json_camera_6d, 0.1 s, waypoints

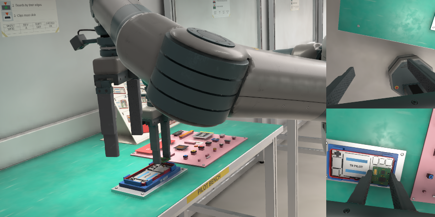R -4 150 1272, 7 97 22, 57 -22 79, 41. L -74 60 814, 7 97 21, 27 -23 94, 128. Camera 476, -7 -97 -22
{"right": {"position": [-0.004, 0.150, 1.272], "rotation": [-0.818, -0.068, 0.571, 0.570, -0.223, 0.790], "gripper": 0.041}, "left": {"position": [-0.074, 0.060, 0.814], "rotation": [-0.961, 0.013, 0.275, 0.265, -0.227, 0.937], "gripper": 0.128}}

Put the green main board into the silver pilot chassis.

{"right": {"position": [-0.004, 0.165, 1.266], "rotation": [-0.817, -0.068, 0.573, 0.573, -0.217, 0.791], "gripper": 0.037}, "left": {"position": [-0.074, 0.061, 0.815], "rotation": [-0.961, 0.013, 0.275, 0.265, -0.226, 0.937], "gripper": 0.128}}
